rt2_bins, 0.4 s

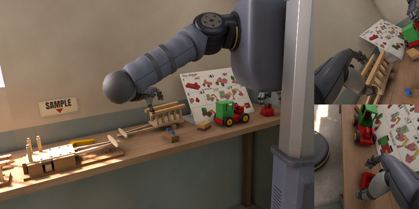R 546 -259 80, -15 -11 -98, 21 97 -15, 74, tips 15 2 124, 24 91 126, 7 91 125, -10 40 66, -22 40 59. L 419 381 159, 47 -33 -82, -67 47 -57, 72, tips 15 -3 125, 24 -90 126, 7 -90 126, -10 -40 66, -21 -38 59. Base. Camera -732 455 443, 97 -6 -24, -8 -99 -7

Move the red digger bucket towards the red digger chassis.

0 150 129 130 147 104 163 59 128 128 128 128 128 128 128 128 128 128 128 128 128 128 128 128 128 128 128 128 128 64 128 128 128 128 128 128 128 128 128 128 128 128 128 128 128 128 128 128
